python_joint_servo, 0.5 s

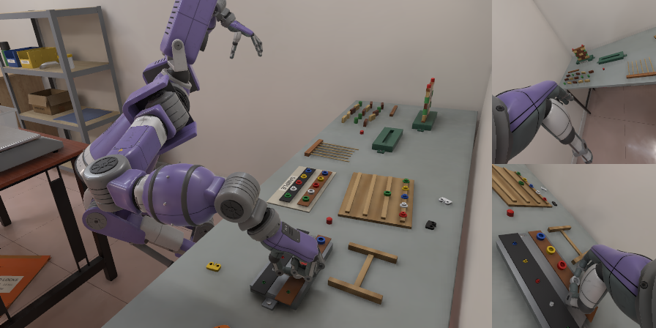R joints 149 116 -106 90 88 -58 -13, 345 -644 23, 0 0 -100, 97 -25 0, 5, tips 17 32 106, 18 61 108, 7 43 68, -10 42 59. L joints 52 100 31 118 103 -94 33, 391 349 309, 0 0 -100, -100 0 0, 96, tips 15 12 123, 21 -106 124, 4 -106 125, -13 -107 122. Torso joints 265. Camera 202 -1178 541, 9 90 -43, 99 -13 -6
right.servo_j([2.599, 2.032, -1.853, 1.576, 1.531, -1.016, -0.220])
right.gripper.move(0.005)
right.move_thumb(0.017, 0.032, 0.106)
right.move_index(0.018, 0.061, 0.108)
right.move_middle(0.007, 0.043, 0.068)
right.move_ring(-0.010, 0.042, 0.059)
left.servo_j([0.914, 1.754, 0.542, 2.058, 1.803, -1.640, 0.577])
left.gripper.move(0.096)
left.move_thumb(0.015, 0.012, 0.123)
left.move_index(0.021, -0.106, 0.124)
left.move_middle(0.004, -0.106, 0.125)
left.move_ring(-0.013, -0.107, 0.122)
torso.move(0.265)

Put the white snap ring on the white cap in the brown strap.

right.servo_j([2.597, 2.033, -1.864, 1.575, 1.533, -1.003, -0.222])
right.gripper.move(0.003)
right.move_thumb(0.018, 0.032, 0.106)
right.move_index(0.018, 0.058, 0.106)
right.move_middle(0.007, 0.044, 0.067)
